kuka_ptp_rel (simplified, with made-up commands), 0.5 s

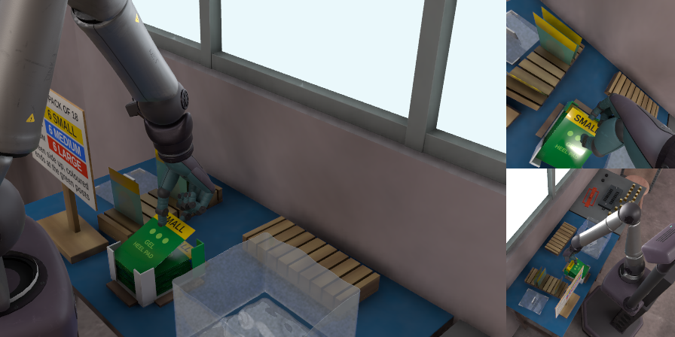R joints 3 23 31 123 -31 29 39, 372 153 109, -42 -10 -90, 88 19 -43, 15, tips 15 26 124, 15 68 125, 6 44 71, -10 41 63, -22 40 57. Torso joints 683. Base. Camera 51 -711 707, 43 77 -48, 87 -49 1

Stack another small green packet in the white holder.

PTP_REL {A1 -9.37, A2 2.87, A3 -10.56, A4 1.62, A5 -10.39, A6 -9.44, A7 10.52}
GRIP(14.6)
SET_index({index_x 0.1, index_y 0.3, index_z 0.9})
SET_ring({ring_x 0.1, ring_y 0.0, ring_z 1.7})
SET_little({little_x 0.1, little_y 0.4, little_z 1.1})
